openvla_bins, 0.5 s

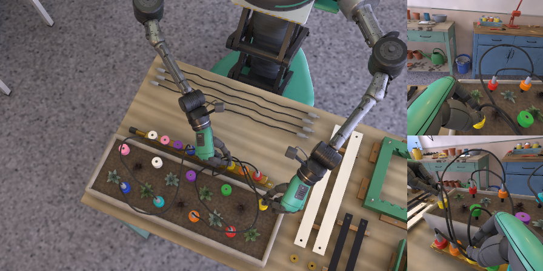R 75 79 1387, 67 46 58, -31 89 -35, 0, tips 16 37 125, 17 53 126, 7 44 66, -10 42 59, -22 41 53. L 179 187 1273, -58 22 78, 14 -92 36, 0, tips 16 -37 125, 17 -53 126, 7 -44 68, -10 -41 60, -21 -40 54. Base. Camera 1413, -7 -36 -93

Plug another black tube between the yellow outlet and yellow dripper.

128 130 131 128 128 128 0 128 128 128 128 128 128 128 128 129 128 127 129 128 127 129 129 132 135 128 128 128 0 128 128 128 128 128 128 128 128 128 128 128 128 128 128 128 128 128 128
